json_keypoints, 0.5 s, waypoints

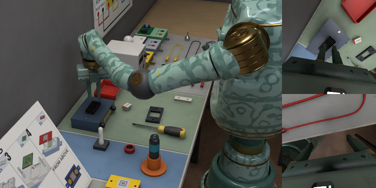R 148 -368 -8, 0 0 -100, 0 -100 0, 110. L 570 83 98, 0 0 -100, -89 -47 0, 20. Base. Camera 56 1288 900, 23 -82 -52, -96 -27 1
{"right": {"points": [148.0, -367.9, 111.8, 147.9, -302.9, -8.2, 147.9, -432.9, -8.3]}, "left": {"points": [569.9, 83.3, 217.6, 552.5, 74.0, 97.5, 588.1, 92.7, 97.7]}, "base": [0.0, 0.0, 0.000]}

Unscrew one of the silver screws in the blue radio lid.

{"right": {"points": [147.6, -367.9, 112.4, 147.7, -302.8, -7.6, 147.6, -432.8, -7.6]}, "left": {"points": [569.8, 58.7, 224.5, 553.8, 71.0, 104.5, 586.7, 47.7, 104.5]}, "base": [-0.9, 0.5, 0.000]}
